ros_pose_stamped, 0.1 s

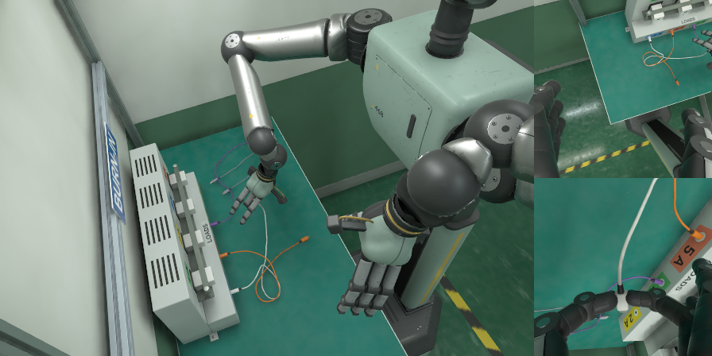R 443 -202 150, 31 -14 -94, 84 51 20, 7, tips 0 -14 128, 23 80 144, 0 10 130, -23 79 144. L 379 270 546, 32 -18 -93, -36 -93 5, 126, tips 0 76 145, 23 -74 147, 0 -74 147, -23 -74 147. Base. Camera 555 506 1110, -15 -63 -76, -94 33 -10
right_pose: {position: {x: 0.4434, y: -0.2018, z: 0.1503}, orientation: {x: 0.495, y: 0.851, z: 0.017, w: 0.171}}
right_gripper: {position: 0.0072}
right_thumb: {thumb_x: 0.0000, thumb_y: -0.0145, thumb_z: 0.1280}
right_index: {index_x: 0.0230, index_y: 0.0804, index_z: 0.1444}
right_middle: {middle_x: 0.0000, middle_y: 0.0104, middle_z: 0.1302}
right_ring: {ring_x: -0.0230, ring_y: 0.0795, ring_z: 0.1445}
left_pose: {position: {x: 0.3789, y: 0.2700, z: 0.5457}, orientation: {x: 0.967, y: -0.176, z: 0.175, w: 0.059}}
left_gripper: {position: 0.1261}
left_thumb: {thumb_x: 0.0000, thumb_y: 0.0758, thumb_z: 0.1449}
left_index: {index_x: 0.0230, index_y: -0.0741, index_z: 0.1465}
left_middle: {middle_x: 0.0000, middle_y: -0.0741, middle_z: 0.1465}
left_ring: {ring_x: -0.0230, ring_y: -0.0741, ring_z: 0.1465}
base: {forward: 0.0000, left: 0.0000, turn_left: 0.000}

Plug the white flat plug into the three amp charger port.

right_pose: {position: {x: 0.4645, y: -0.2152, z: 0.1698}, orientation: {x: 0.375, y: 0.910, z: 0.010, w: 0.178}}
right_gripper: {position: 0.0000}
right_thumb: {thumb_x: 0.0000, thumb_y: 0.0014, thumb_z: 0.1180}
right_index: {index_x: 0.0230, index_y: 0.0799, index_z: 0.1447}
right_middle: {middle_x: 0.0000, middle_y: -0.0147, middle_z: 0.1112}
right_ring: {ring_x: -0.0230, ring_y: 0.0785, ring_z: 0.1449}
left_pose: {position: {x: 0.3789, y: 0.2701, z: 0.5456}, orientation: {x: 0.967, y: -0.176, z: 0.175, w: 0.058}}
base: {forward: -0.0001, left: -0.0001, turn_left: 0.000}
